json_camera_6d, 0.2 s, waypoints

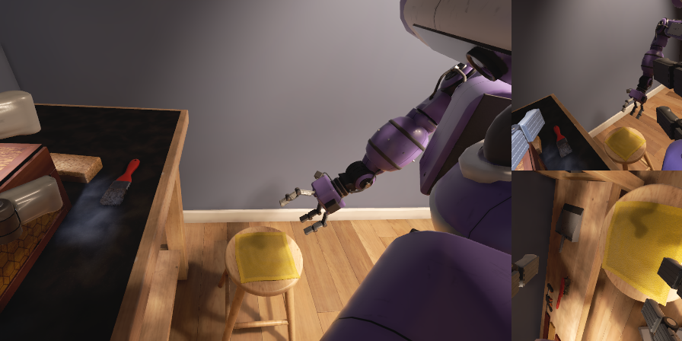R 118 148 845, -80 54 27, 59 61 53, 128. L -191 -32 182, 43 -39 81, 89 31 -32, 128. Camera 1251, 9 -81 -58
{"right": {"position": [0.118, 0.148, 0.845], "rotation": [-0.123, -0.584, 0.803, 0.592, 0.606, 0.531], "gripper": 0.128}, "left": {"position": [-0.191, -0.032, 0.182], "rotation": [0.127, -0.867, -0.483, 0.893, 0.312, -0.324], "gripper": 0.128}}

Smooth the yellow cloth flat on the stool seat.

{"done": true}
